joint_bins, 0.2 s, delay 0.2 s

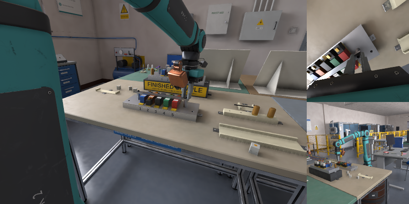R joints 11 -1 108 0 72 -168, 627 -103 888, 0 1 -100, -39 -92 -1, 17. Base. Camera 24 -192 1107, 85 35 -39, 38 -92 1

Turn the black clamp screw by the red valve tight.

128 128 128 128 128 127 1 128 128 128
